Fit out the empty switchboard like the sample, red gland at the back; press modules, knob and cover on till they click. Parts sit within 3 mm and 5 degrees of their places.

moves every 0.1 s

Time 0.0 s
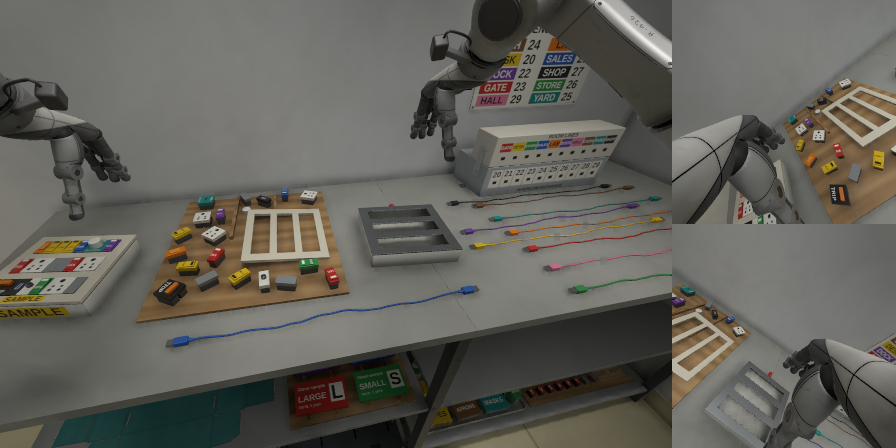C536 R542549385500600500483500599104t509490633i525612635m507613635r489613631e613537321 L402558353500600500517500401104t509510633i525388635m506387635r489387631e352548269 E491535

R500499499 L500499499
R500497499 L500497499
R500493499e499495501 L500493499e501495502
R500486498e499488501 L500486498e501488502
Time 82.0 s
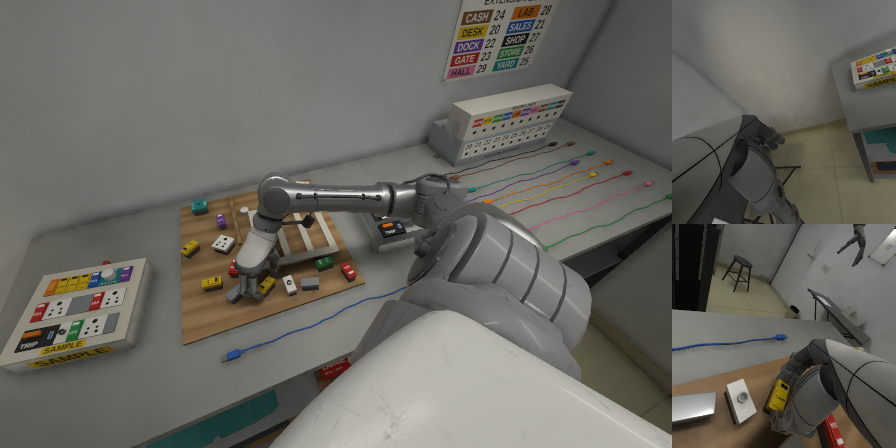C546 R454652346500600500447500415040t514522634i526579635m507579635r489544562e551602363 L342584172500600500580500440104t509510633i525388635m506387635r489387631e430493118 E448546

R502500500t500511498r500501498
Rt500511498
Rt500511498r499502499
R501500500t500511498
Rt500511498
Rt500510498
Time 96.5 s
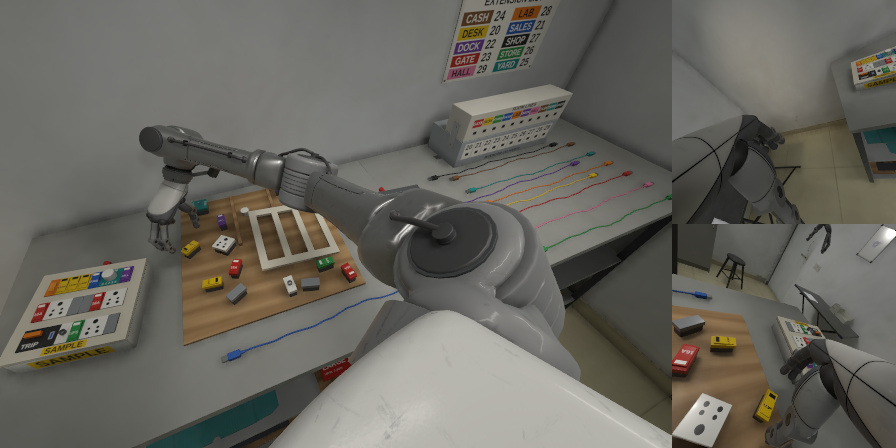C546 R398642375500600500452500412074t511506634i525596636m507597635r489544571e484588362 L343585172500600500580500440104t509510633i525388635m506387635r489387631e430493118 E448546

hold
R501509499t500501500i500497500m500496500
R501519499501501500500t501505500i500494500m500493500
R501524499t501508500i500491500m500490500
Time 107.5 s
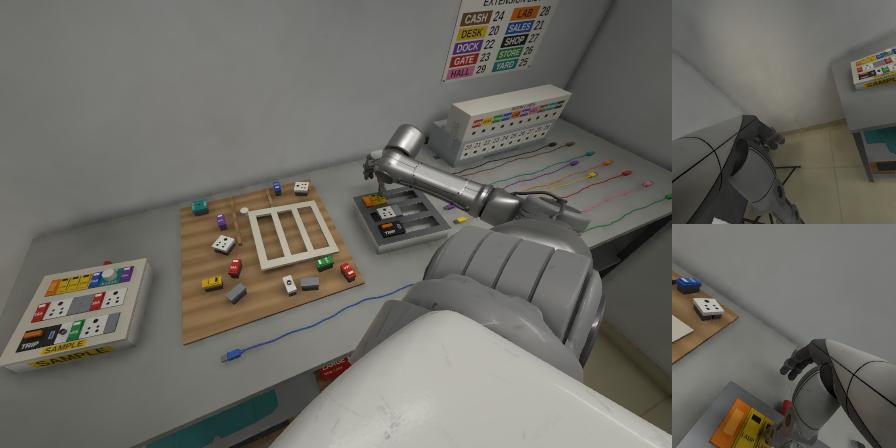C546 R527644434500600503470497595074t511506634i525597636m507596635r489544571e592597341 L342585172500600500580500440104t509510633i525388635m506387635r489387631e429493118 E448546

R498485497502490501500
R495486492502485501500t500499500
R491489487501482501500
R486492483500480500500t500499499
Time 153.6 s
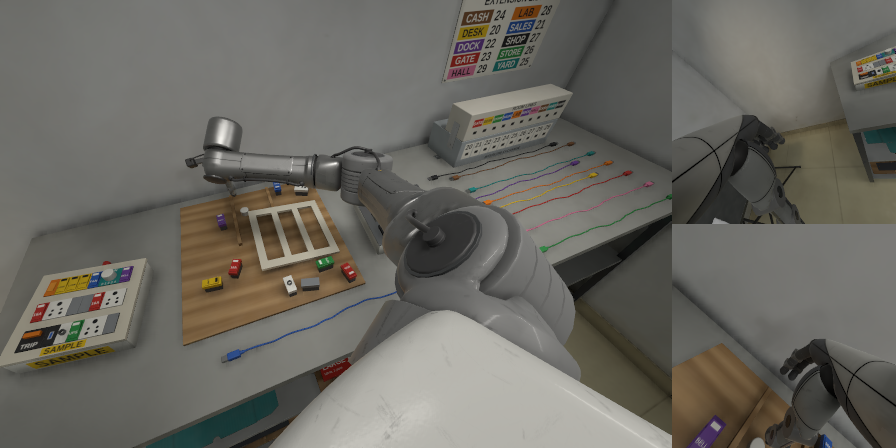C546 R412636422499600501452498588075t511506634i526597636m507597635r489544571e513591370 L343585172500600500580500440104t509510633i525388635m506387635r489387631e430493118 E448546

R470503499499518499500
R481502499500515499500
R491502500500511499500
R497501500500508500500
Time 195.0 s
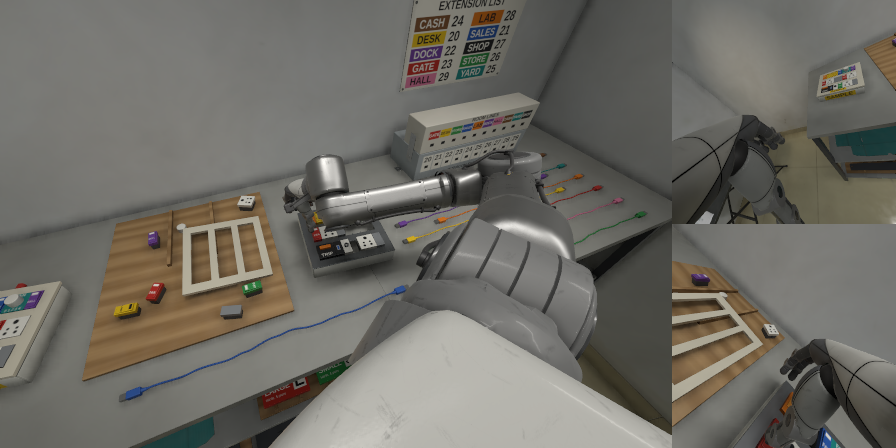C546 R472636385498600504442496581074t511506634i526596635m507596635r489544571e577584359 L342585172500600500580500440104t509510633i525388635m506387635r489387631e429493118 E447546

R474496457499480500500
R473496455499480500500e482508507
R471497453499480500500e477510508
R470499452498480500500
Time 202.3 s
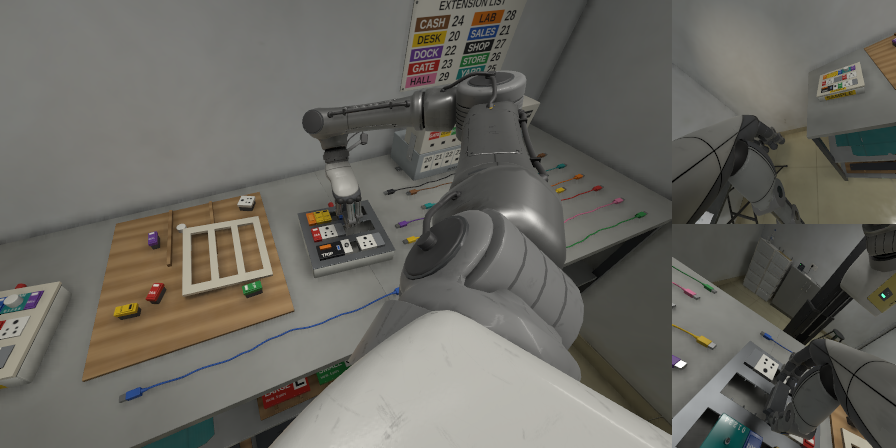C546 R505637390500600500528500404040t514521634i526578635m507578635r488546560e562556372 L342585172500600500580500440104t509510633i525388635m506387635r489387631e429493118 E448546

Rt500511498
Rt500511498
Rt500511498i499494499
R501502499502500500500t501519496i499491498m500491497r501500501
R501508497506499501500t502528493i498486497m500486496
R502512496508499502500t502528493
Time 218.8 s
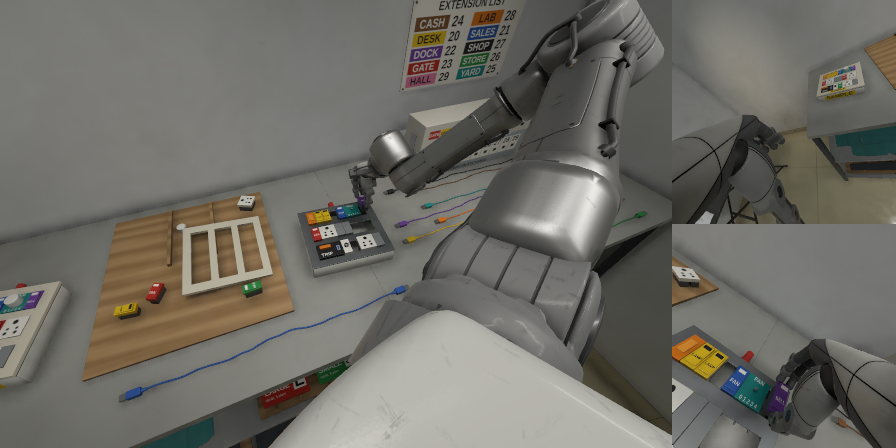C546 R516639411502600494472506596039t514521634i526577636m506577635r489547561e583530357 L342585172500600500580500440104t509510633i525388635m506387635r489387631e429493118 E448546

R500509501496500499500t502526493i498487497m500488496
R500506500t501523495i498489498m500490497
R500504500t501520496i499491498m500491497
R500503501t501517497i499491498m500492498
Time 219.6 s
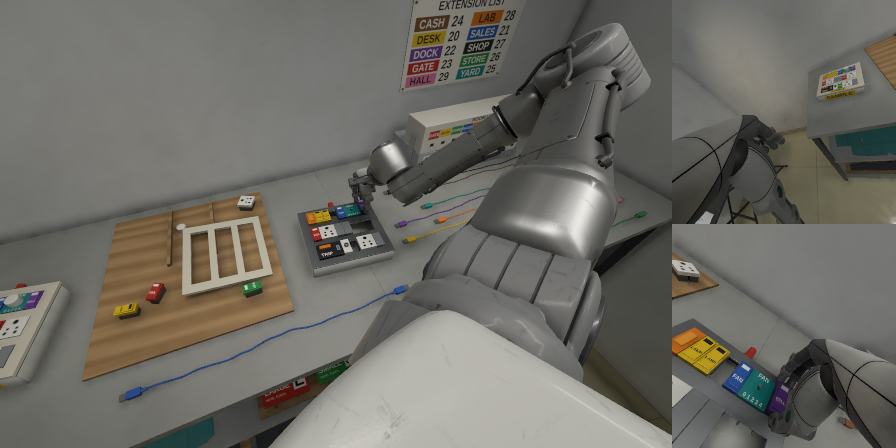C546 R516645411501600498472503596040t514520634i526576635m506577635r489547560e585539358 L342585172500600500580500440104t509510633i525388635m506387635r489387631e429493118 E448546

R501507496504500502500t501524495i499490498m500491498
Rt502526494i499488498m500489497
Rt501524494i499488497
R501501499500500500500t501522495i499489498m500490497
Rt501520496i499490498
R501500498t500510498i499495499m500495499
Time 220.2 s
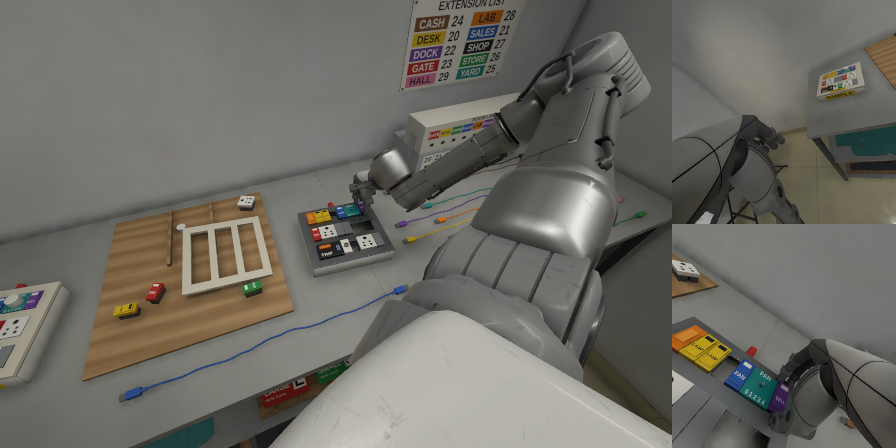C546 R516646411500600501472499596039t514521634i526577636m507577635r489547560e587541357 L342585172500600500580500440104t509510633i525388635m506387635r489387631e429493118 E448546

R501499497t500501500i499500500m499500500
R501498497t500499500i500501500
R501496497m500500499
R501490497t500499500m501500500
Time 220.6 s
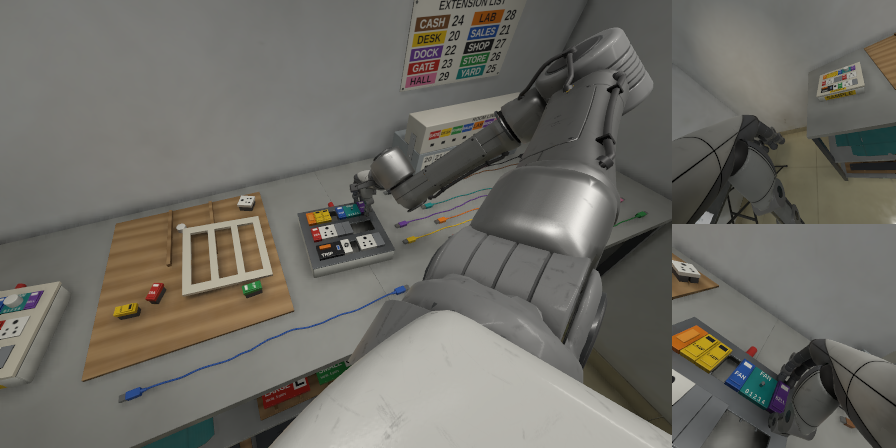C546 R516646410500600500472500596043t514520634i526579636m507579635r489547560e586540357 L342584172500600500580500440104t509510633i525388635m506387635r489387631e429493118 E448546

R501481498501500500500t500499500i500500499
R499479504502500500500t499495500i500504500m500504500r500500501
R494486516503500501500t499493500i500510500m500509500r500498505
R491495525503500501500t499491500i500511500m500511500r500499505
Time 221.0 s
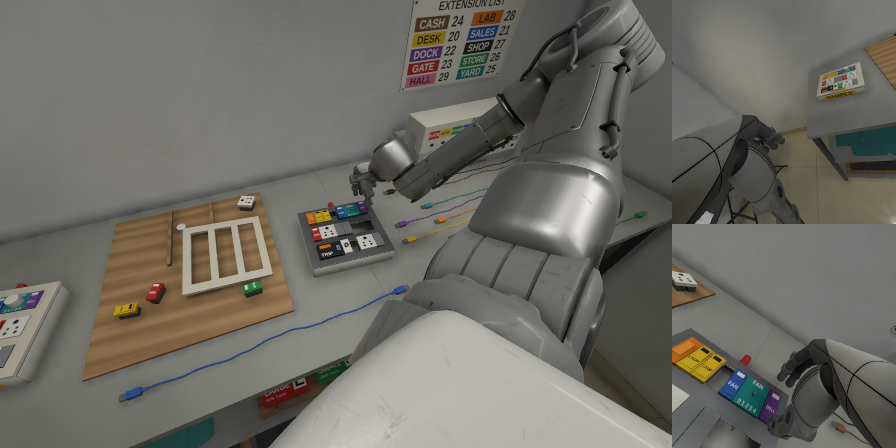C546 R515639413500600503472497596052t513516634i526584636m507584635r489546562e584533358 L342585172500600500580500440104t509510633i525388635m506387635r489387631e429493118 E448546

R490500527502500501500t498490500i500511500m500511500r500499506
R493502522502500501500t499491500i500509500m499509500r500499506
R496504512t499495500
R498506504t500499500r500499503
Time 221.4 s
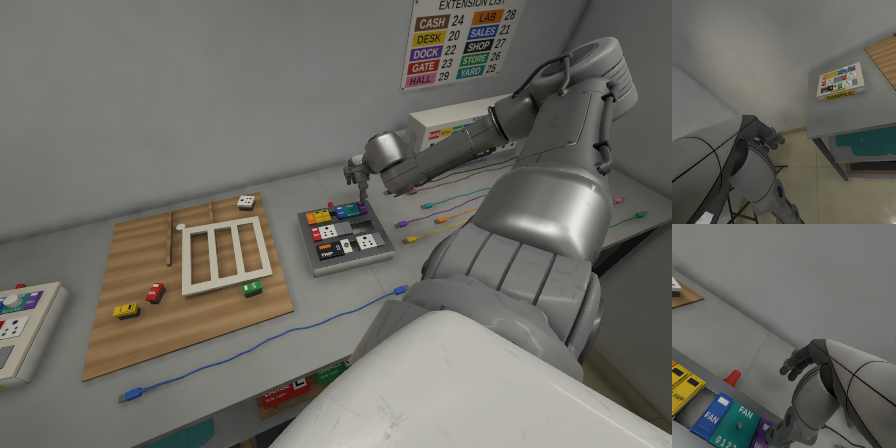C546 R512640421498600505472495596075t511505634i526596636m507596635r489544570e586543358 L342584172500600500580500440104t509510633i525388635m506387635r489387631e429493118 E448546

R499507500m500501500
R500509499
R501511499
R501515499r500500501
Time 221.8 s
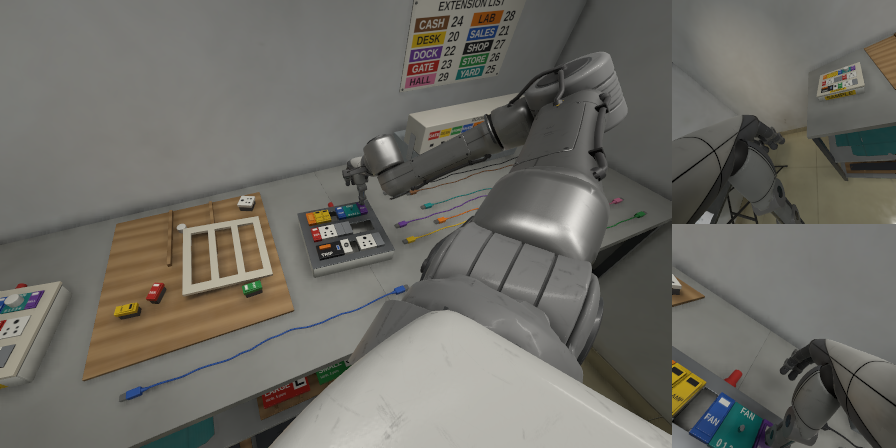C546 R511642423499600505472495596075t511505634i526597636m507597635r489544571e586547359 L342585172500600500580500440104t509510633i525388635m506387635r489387631e429493119 E448546

R501519499
R501520499t500501500
hold
R502515498
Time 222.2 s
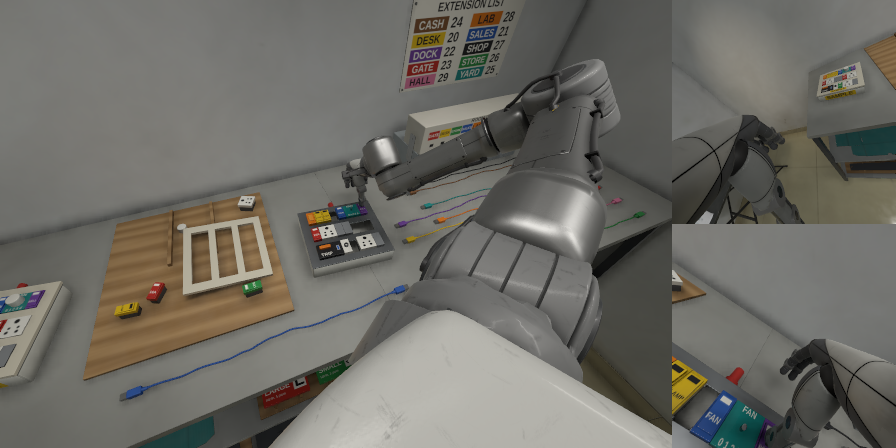C546 R511644423499600503471497596076t511504633i526597636m507597635r489544572e585549360 L342585173500600500580500440104t509510633i525388635m506387635r489387631e429493119 E448546

hold
R502515499503501501500t500502501
R501509499
R501499499t500502501
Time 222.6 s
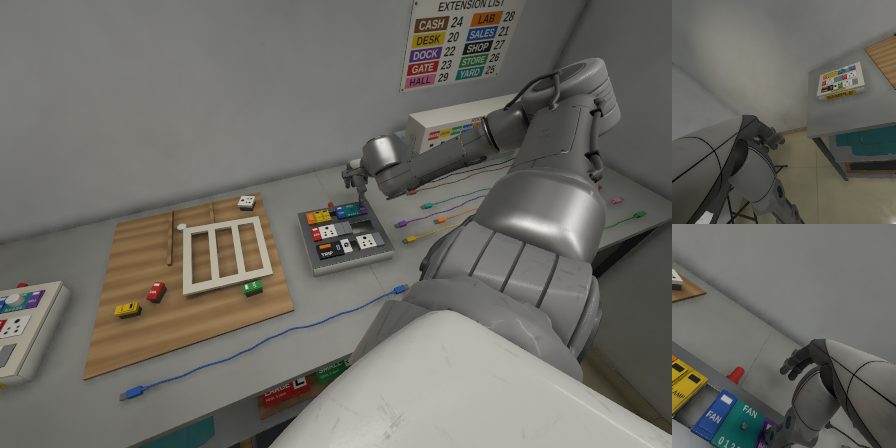C546 R511644423500600502472498596075t511506634i526597636m507597635r489544572e585549360 L342585172500600500580500440104t509510633i525388635m506387635r489387631e429493119 E448546

R501491499503498501500
R500486499503492501500
R497485496502487501500t500499500
R494489493501483501500
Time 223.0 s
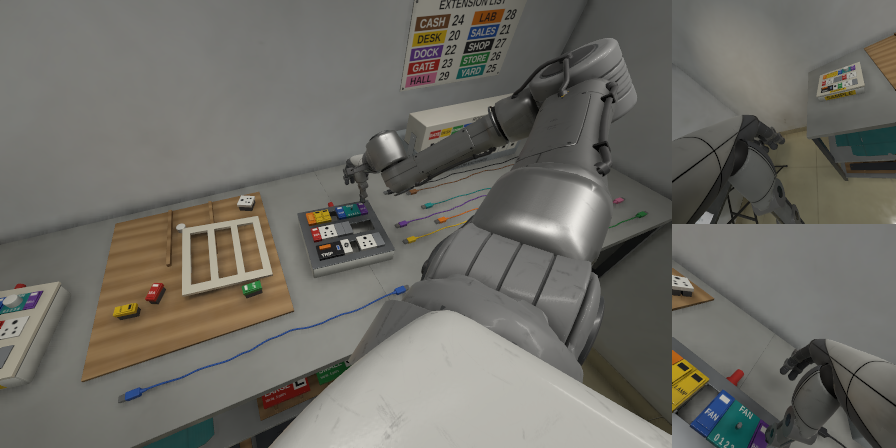C546 R511640421499600504462495593074t511507634i526597636m507597635r489544572e586542358 L342584172500600500580500440104t509510633i525388635m506387635r489387631e429493118 E448546

R489492492500481501500
R486494491500480500500
R482495489500480500500
R479495485500480500500
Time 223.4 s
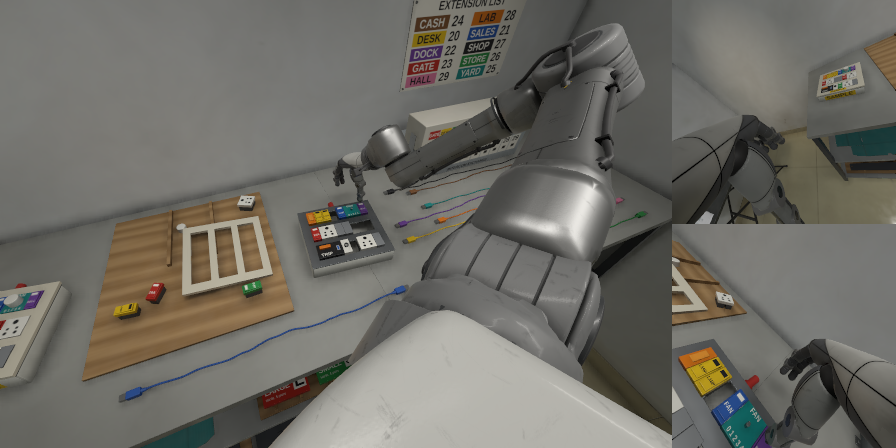C546 R505638418498600504439495579074t511506634i526597636m507597635r489544572e585539358 L342584172500600500580500440104t509510633i525388635m506387635r489387631e429493118 E448546

R475495482500480500500
R472495481500480500500
R469496479499480500500
R467496478499480500500
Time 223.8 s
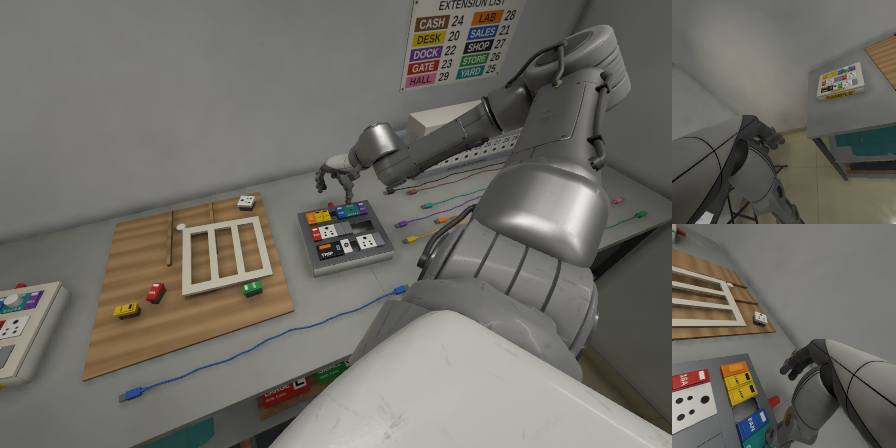C546 R494636411497600503419496558074t511506634i526597636m507597635r489544572e582540360 L342584172500600500580500440104t509510633i525388635m506387635r489387631e429493118 E448546

R465496476499480500500
R463496475500480500500
R461497473500480500500
R459497472500480499500
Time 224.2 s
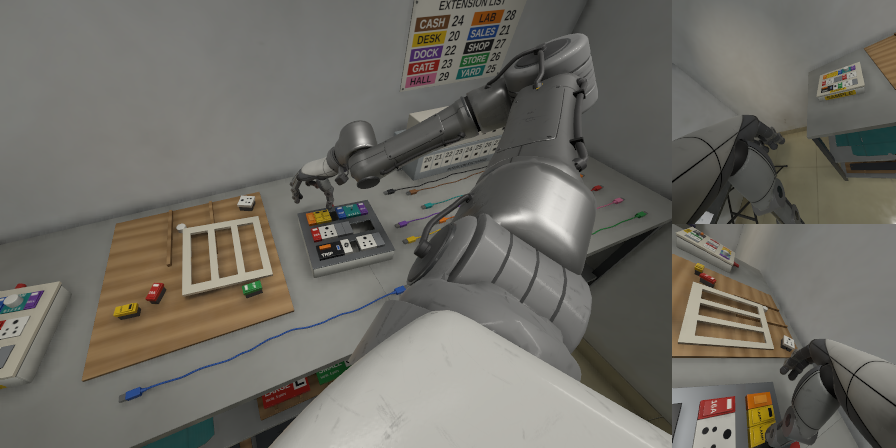C546 R479635401497600502406496533074t511506634i526597636m507597635r489544572e576543364 L342585172500600500580500440104t509510633i525388635m506387635r489387631e429493118 E448546

R458498471500480499500
R457498471500480500500
R457498471500480500500
R456498470500480500500
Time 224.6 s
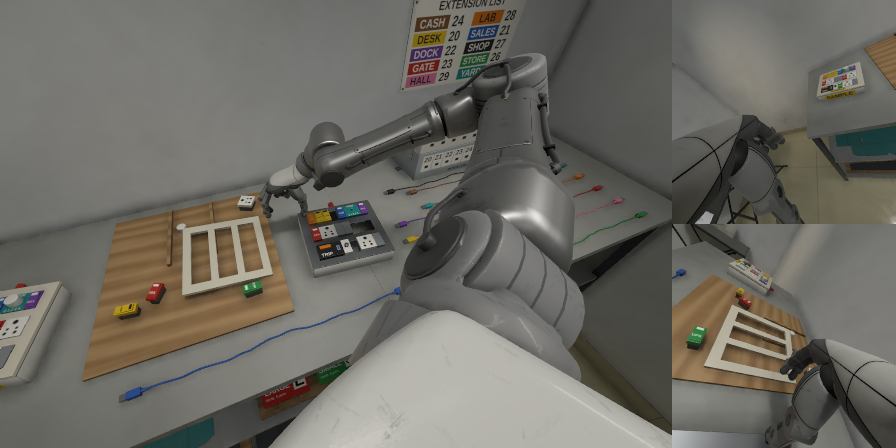C546 R461635389497600501400497505074t511506634i526597636m507597635r489544572e566551370 L342585172500600500580500440104t509510633i525388635m506387635r489387631e429493118 E448546

R455499470500480500500
R455500470500480500500
R455500470500480500500
R456499470500480499500
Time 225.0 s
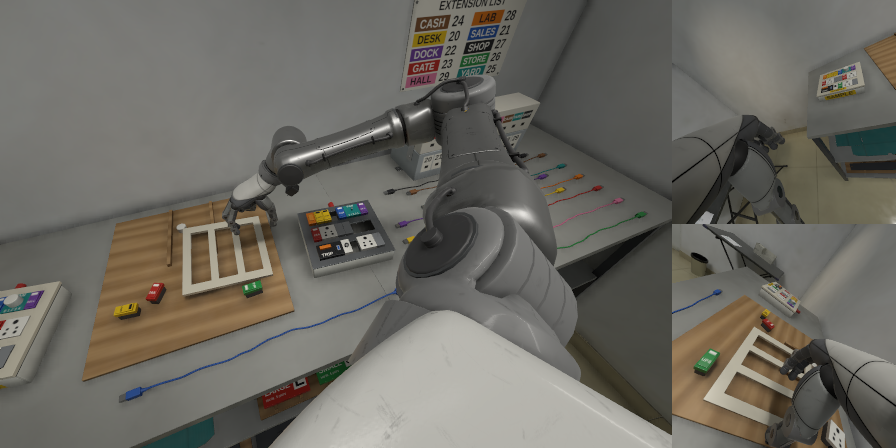C546 R442635377498600500403498477074t511506634i526597636m507597635r489544572e551560375 L342585172500600500580500440104t509510633i525388635m506387635r489387631e430493118 E448546

R456500471500480499500
R457500471500480500500e449515506
R458501472500480500500
R459501473500480500500
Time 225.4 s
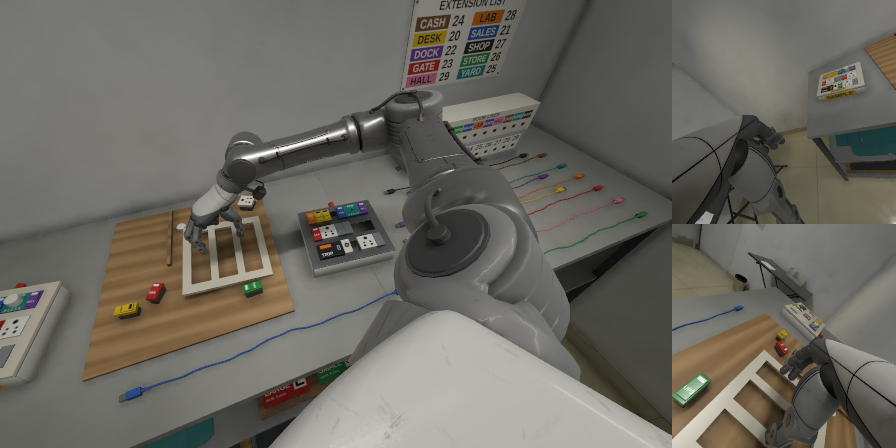C546 R425635365499600500413499450074t511506634i526597636m507597635r489544572e531566378 L342584172500600500580500440104t509510633i525388635m506387635r489387631e430493118 E448546

R461502474500480500500
R463501475500480500500
R465502476500481500500
R467503477500481500500
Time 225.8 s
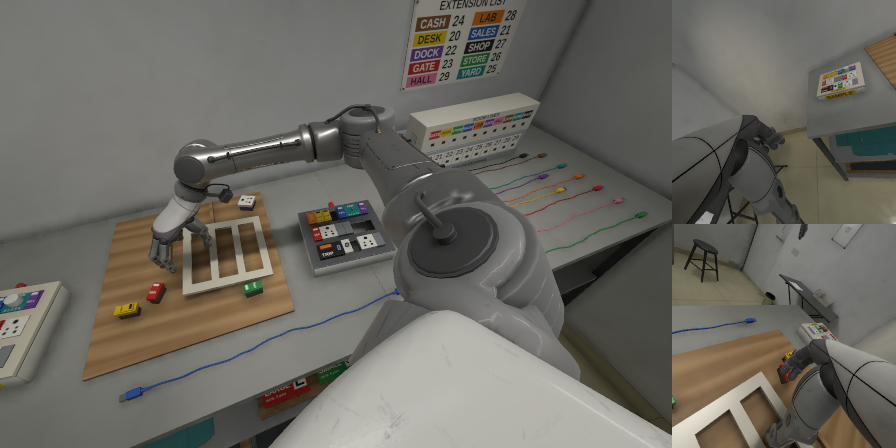C546 R409636354500600499431499428074t511506634i526597636m507597635r489544572e510572376 L343585172500600500580500440104t509510633i525388635m506387635r489387631e430492118 E448546

R470504479501480500500
R472503481501480501500
R475503483501480500500e454503483
R478504485500481500500e456500482
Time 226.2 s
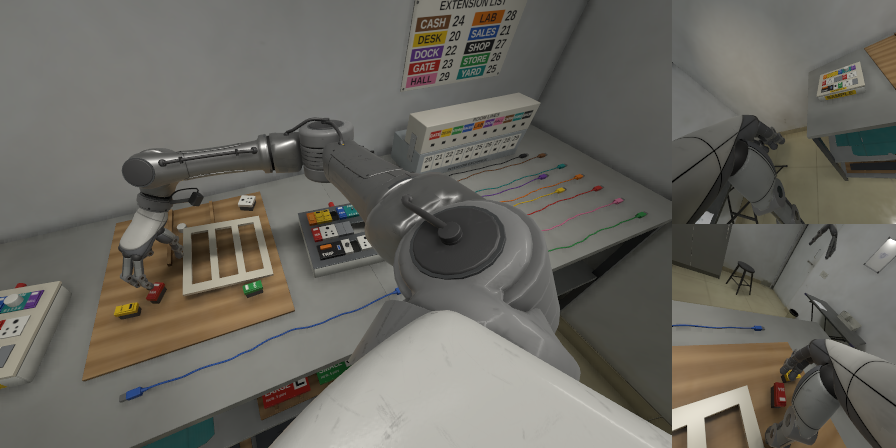C546 R397638346500600500455500411074t511506634i526597636m507597635r489544572e492575370 L343585172500600500580500440104t509510633i525388635m506387635r489387631e430492118 E448546

R482504488500481500500e459503480
R485505490501480500500e462505478
R489505492501481500500e466503479
R494505495501483500500e472500482
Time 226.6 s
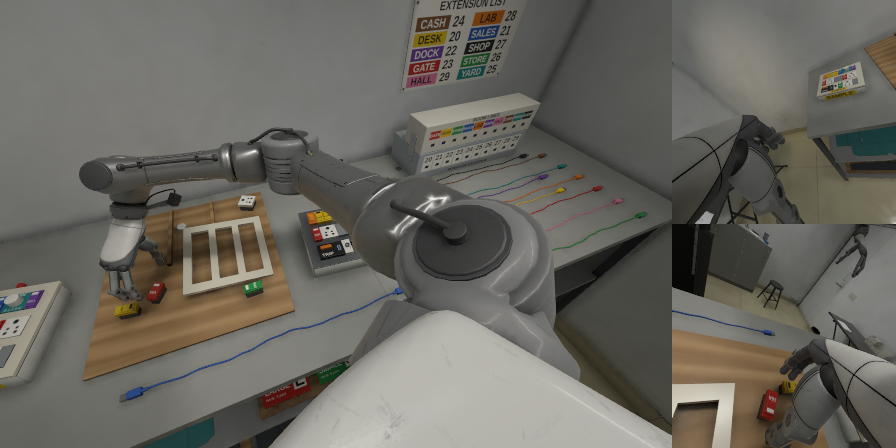C546 R390641342500600500481500402074t511506634i526597636m507597635r489544572e477576362 L343585172500600500580500440104t509510633i525388635m506387635r489387631e431492118 E448546

R498503497500487500500e479500486
R500502499500491500500
R501501500501495500500
R501500500501497500500
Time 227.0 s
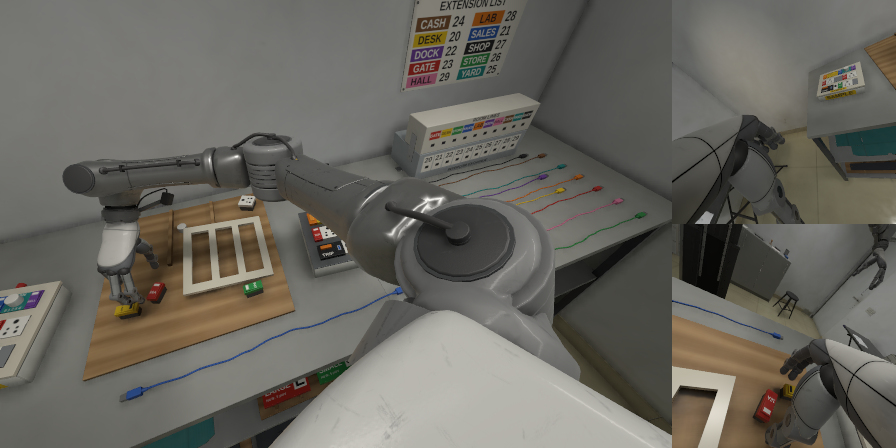C546 R389642341500600500495500400074t511506634i526597636m507597635r489544572e471576358 L343585172500600500580500440104t509510633i525388635m506387635r489387631e431492118 E448546

hold
hold
hold
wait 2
R503499501
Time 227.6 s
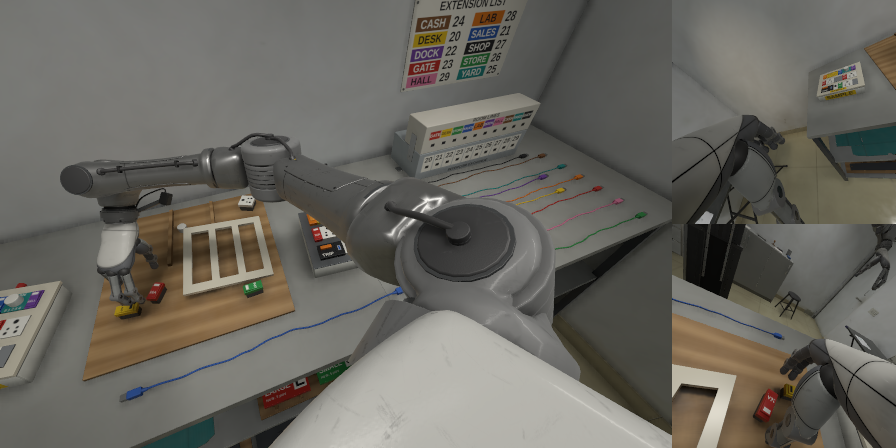C546 R389642341500600501496501400074t511506634i526597636m507597635r489544572e471576358 L343585172500600500580500440104t509510633i525388635m506387635r489387631e431492118 E448546

hold
hold
hold
R501509500500501500500t500501500i500499500m500498500
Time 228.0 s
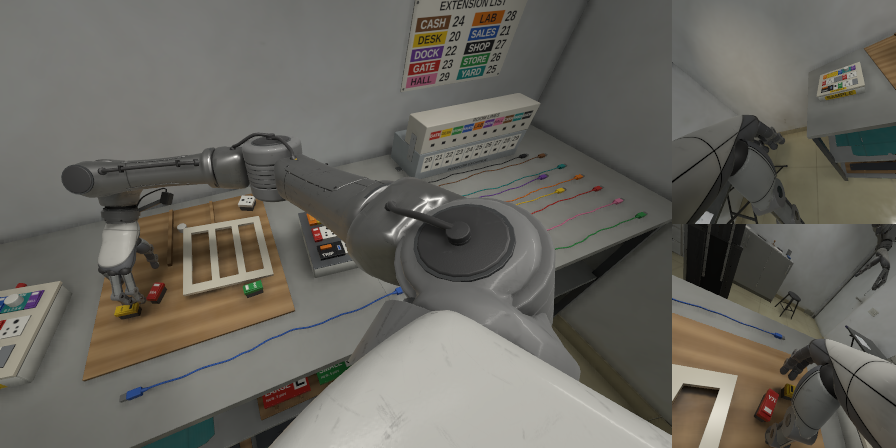C546 R389642342500600501496501400074t511506634i526597636m507597635r489544572e471576358 L343585172500600500580500440104t509510633i525388635m506387635r489387631e431492118 E448546

R501518499t501504500i500496500m500495500
R502521499499501501500t501507500i500492500m500492500
R501518500t502510500i500490500m500490500
R502513500t502510500i500489500m500489500
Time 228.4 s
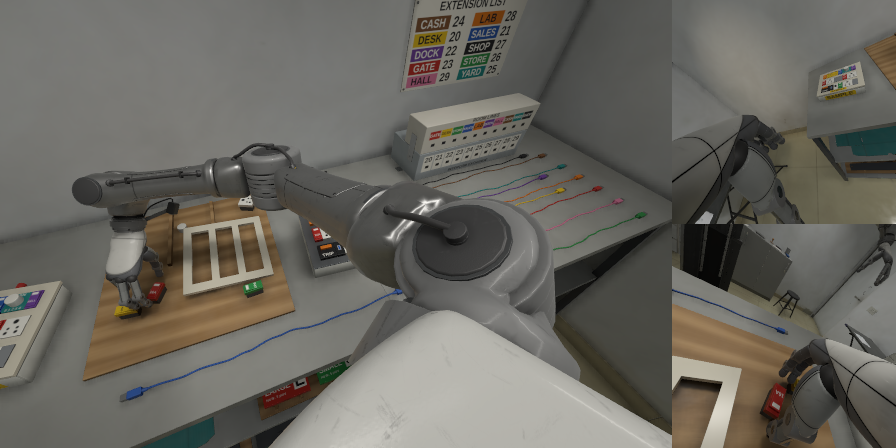C546 R389650341500600500495500400059t512513634i526589636m506588636r489544572e471581356 L343585172500600500580500440104t509510633i525388635m506387635r489387631e431492118 E448546

R501508500t502510500i500490500m500489500
Rt501509500i500495500m500495500
Rt500502500i500495500m500496500
R502499499i500498499m500498499
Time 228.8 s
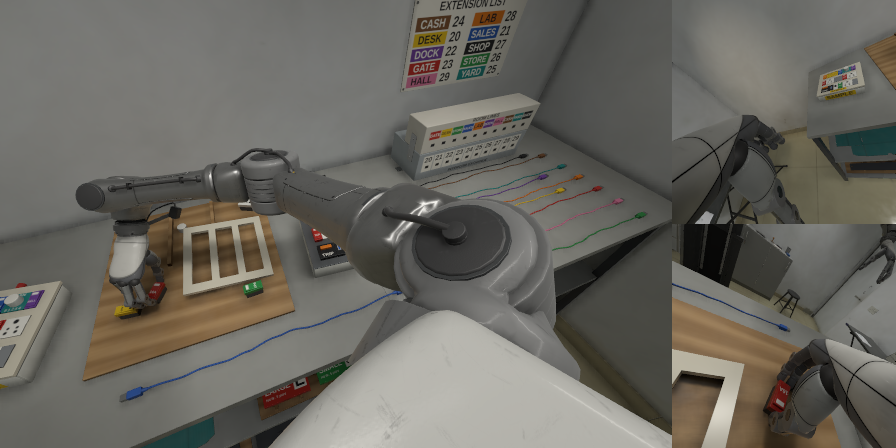C546 R389652342499600500495500400043t514521634i526580636m506580636r489544572e470582355 L343585172500600500580500440104t509510633i525388635m506387635r489387631e431492118 E448546

Rt500504499i499496499m500496499r500500498
Rt501510498i499496499m500495498r500500497
Rt501511498r500500497
Rt501512498i500494499m500494499r500500497
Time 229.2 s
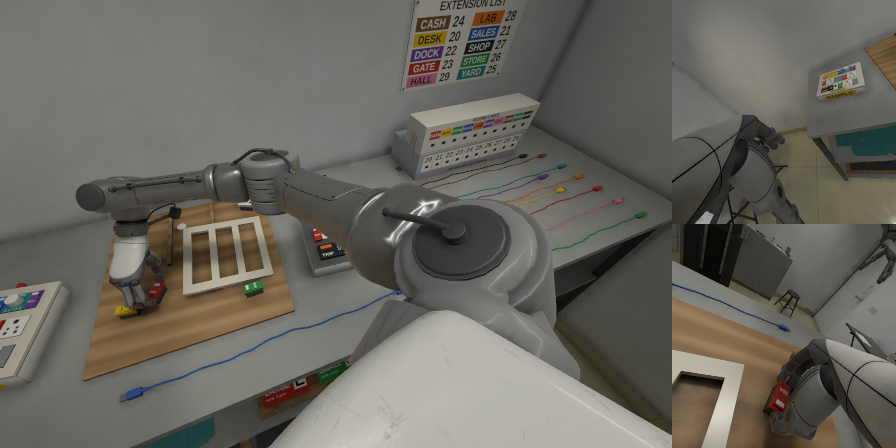C546 R389652341499600500495500400041t514521634i525579635m507578635r489544569e470582355 L343585172500600500580500440104t509510633i525388635m506387635r489387631e431492118 E448546

Rt500511498r500500497
R502497500t500511498r500500497
R502489500t500511498r500500497
R502478501t500511498r500501497e500486506
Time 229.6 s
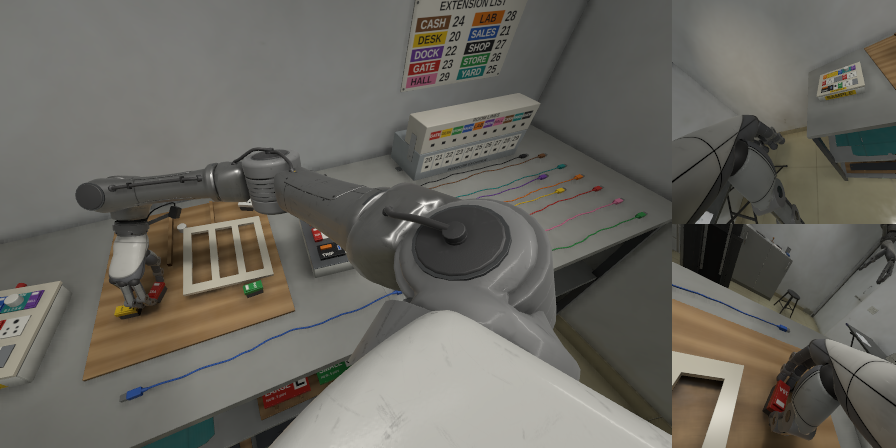C546 R389652341500600500495500400040t514521634i526578635m507578635r489544566e471581356 L343585172500600500580500440104t509510633i525388635m506387635r489387631e431492118 E448546

R507468503500498500500t500511498r500501497
R515463506500497500500t500511498r500501497
R531470512500496500500t500511498
R545480518500495500500t500511498r499501498
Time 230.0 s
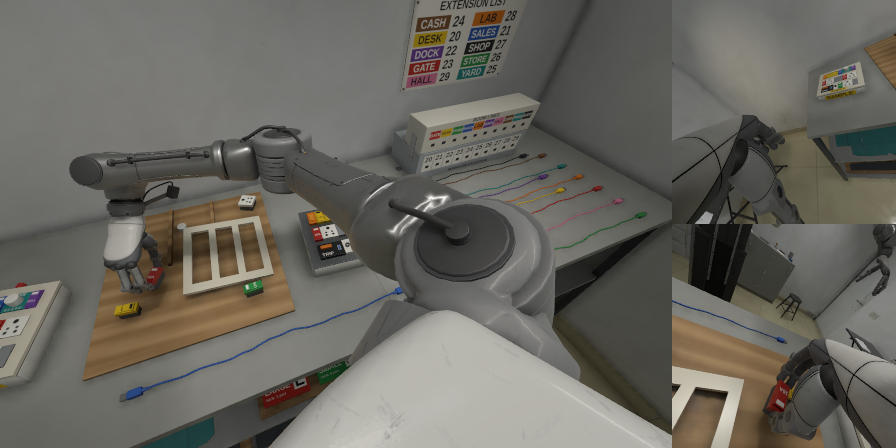C546 R395638344499600501498500400040t514521634i526578635m507578635r489545561e478574363 L343585172500600500580500440104t509510633i525388635m506387635r489387631e431492118 E448546

R553489521500495499500t500511498
R556492522499495499500t500511498r500501499e545492522
R555494522499496499500t500511498
R555495522499497499500t500511498
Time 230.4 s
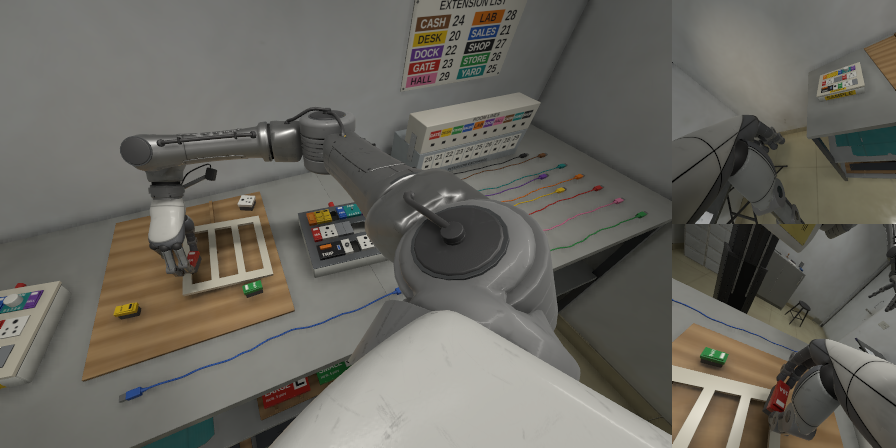C546 R416634352499600501505501400040t514521634i526578635m507578635r489546560e497571372 L343584172500600500580500440104t509510633i525388635m506387635r489387631e430493118 E448546

R554496522500497499500t500511498
R555497522500497499500t500511498
R555498522499497500500t500511498e544491508
R555498522499497500500t500511498e544488506
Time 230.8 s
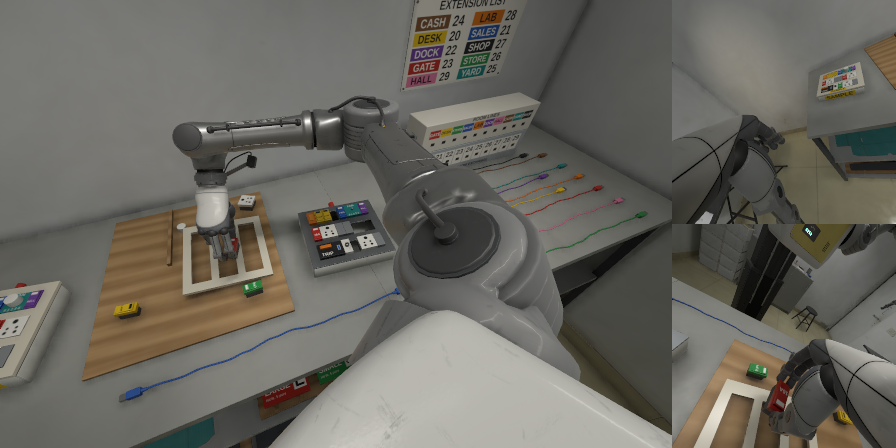C546 R437633361499600501509501400040t514521634i526578635m507578635r489546560e516568377 L343584172500600500580500440104t509510633i525388635m506387635r489387631e430493118 E448546

R555499521499497499500t500511498e541487504
R555500521500497499500t500511498
R554499522500497499500t500511498
R554499522500497499500t500511498
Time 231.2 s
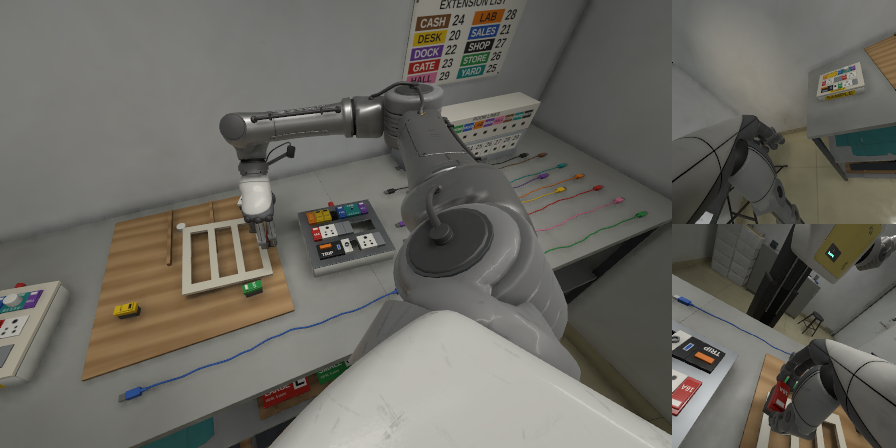C546 R459632370499600500513501401040t514521634i526578635m507578635r489546560e534562378 L343584172500600500580500440104t509510633i525388635m506387635r489387631e430493118 E448546

R554500521500497499500t500511498
R554501521500497500500t500511498
R554501521500497500500t500511498
R554501521500497499500t500511498e529483493
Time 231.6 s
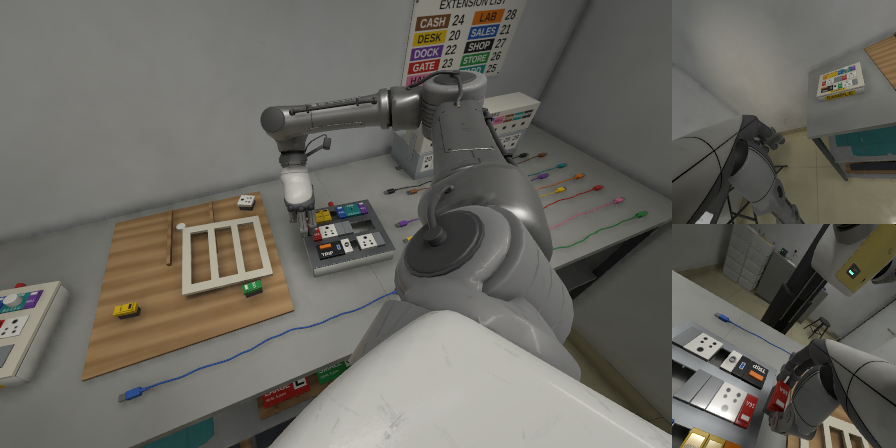C546 R481633379499600500517501401040t514521634i526578635m507578635r489546560e550556376 L342584172500600500580500440104t509510633i525388635m506387635r489387631e430493118 E448546

R554502521500496499500t500511498
R552503521500496499500t500511498
R548505518500496499500t500511498
R541505515500496499500t500511498
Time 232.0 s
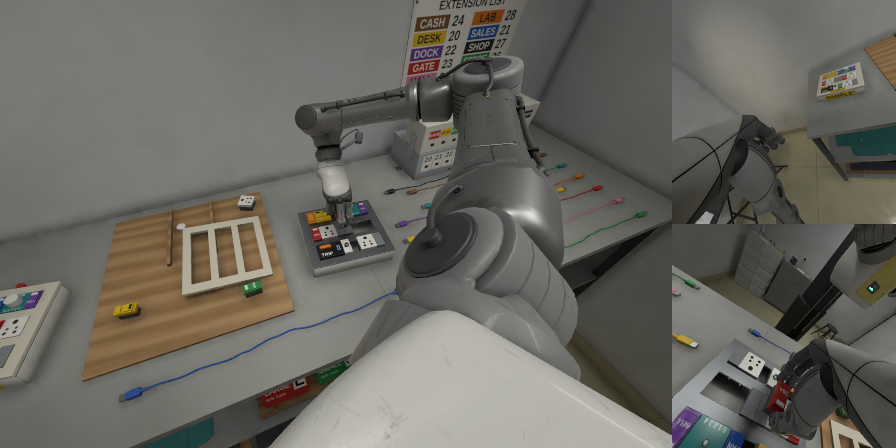C546 R502634388499600500522500403040t514521634i526578635m507578635r489546560e561550373 L342584172500600500580500440104t509510633i525388635m506387635r489387631e430493118 E448546

R530506511500495500500t500511498m500493498
R518505507500496500500t500511498
R508503503t500511498
R503501500501499499500t500511498
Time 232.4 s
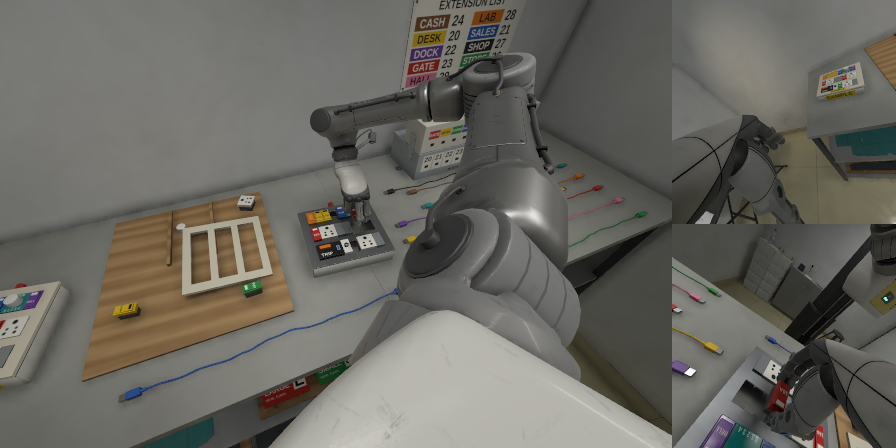C546 R510637391499600499527500404040t514521634i526578635m507578635r489546560e563549371 L342584172500600500580500440104t509510633i525388635m506387635r489387631e429493118 E448546

Rt500511498
R500499499t500511498
R500499499t501514498i499494500m499492498r500500501
R499504498504500501500t502523495i499489498m499488496
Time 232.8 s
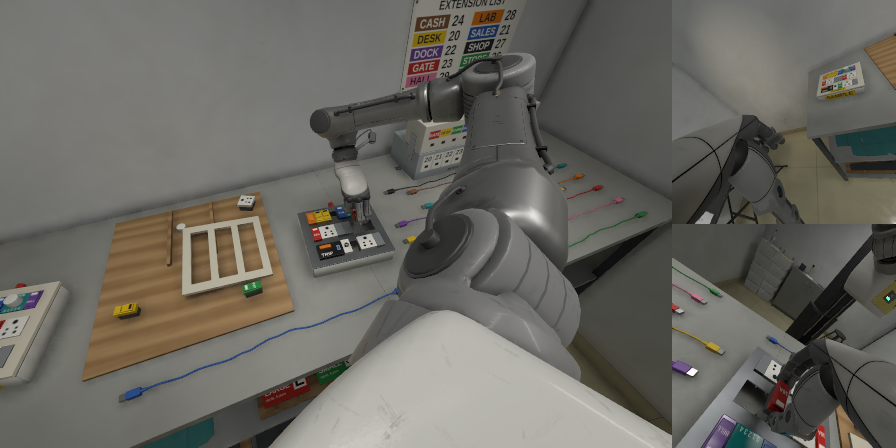C546 R510637392500600500528500404040t514521634i526578635m507578635r489546560e563550371 L342584172500600500580500440104t509510633i525388635m506387635r489387631e430493118 E448546

R499509497507500502500t502528493i498487497m499486495
R500511497508500502500t502529492i498486496m500485495
R501510497506500502500t502528493i499487497
R501507497t502527493m500486496r500500499
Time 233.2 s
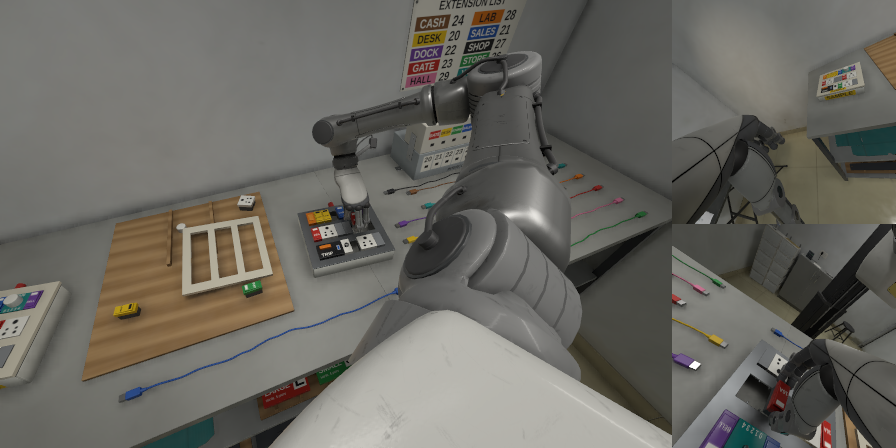C546 R510641391498600509528510404039t514522634i526577635m507577635r489546561e566549371 L342584172500600500580500440104t509510633i525388635m506387635r489387631e430493118 E448546

R501504498t502526494m499487496
R501504498t502524494i498489498m499488496
R501504498t501522495i498491498m499489496
R501505500497500499500t501520496m500490497
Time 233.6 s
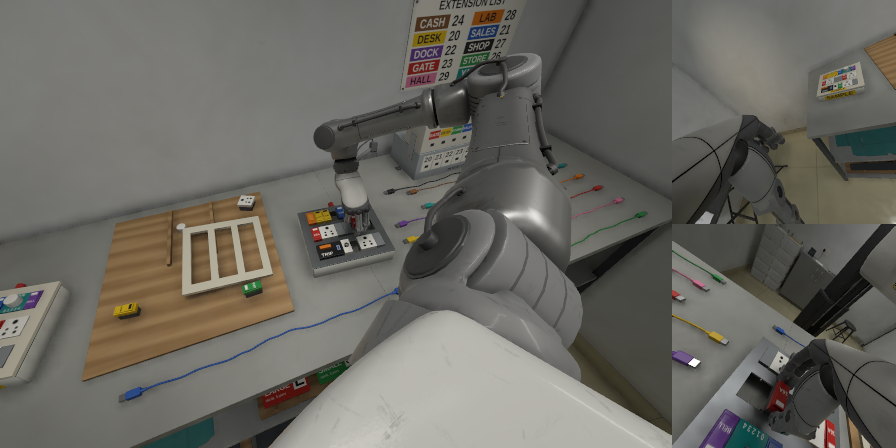C546 R510643391497599510528510404039t514521634i526577635m506577635r489546560e566550370 L342584172500600500580500440104t509510633i525388635m506387635r489387631e430493118 E448546

R500505502493500498500t501518496i499492498m500491497
R499507503493500498500t501518496
R499508502494500498500t501519496i499491498m500490497
R500506501t501523495i499489498m500488496
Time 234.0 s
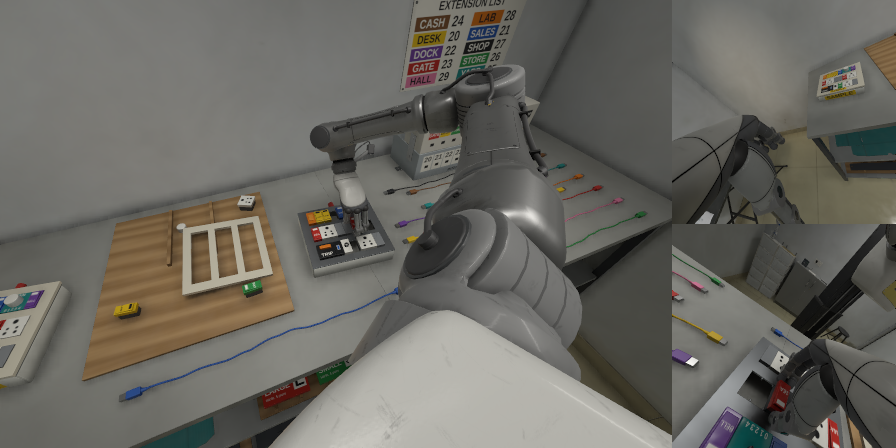C546 R510645391500600501528501404040t514522634i526578635m507578635r489546560e562554372 L342585172500600500580500440104t509510633i525388635m506387635r489387631e429493118 E448546

Rt502528493i499486498m499485496
Rt502529492i499486497m499485495
Rt502529492
Rt501521496i499490498m500489497
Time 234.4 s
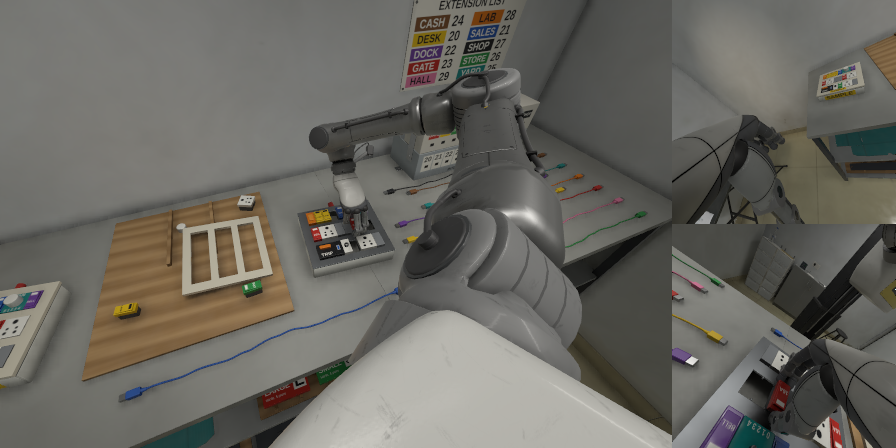C546 R510646391500600500528500404039t514522634i526577635m507577635r489546560e561555372 L342584172500600500580500440104t509510633i525388635m506387635r489387631e429493118 E448546

R501499501t500507499i499497499m500496499
R500497501t500499500i500501500m500501500
R500495501
R501493501t500499500i500501500
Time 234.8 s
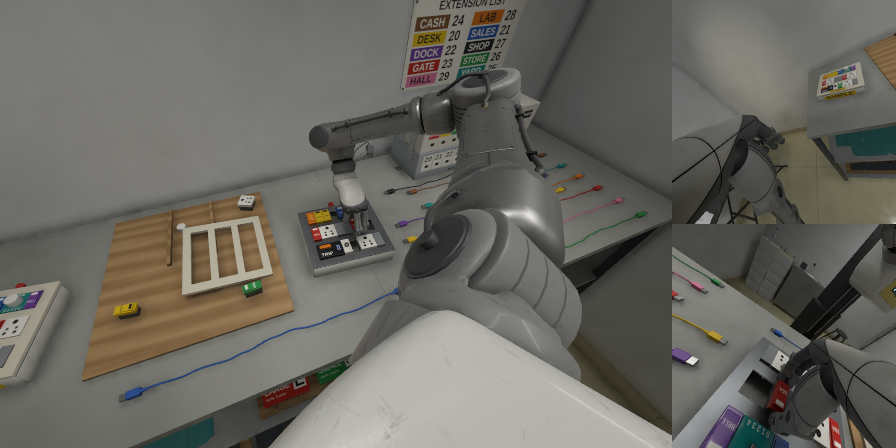C546 R510646391500600500528500404043t514520634i526580636m507580636r489546560e561555372 L342584172500600500580500440104t509510633i525388635m506387635r489387631e429493118 E448546

R501485500500500500500t500499500m499500500
R501478498499500500500t500497500i500502500m500502500
R505481488498500500500t499494500i500507500m500507500r500499503
R509491478497500499500t499491500i500510500m500510500r500499506
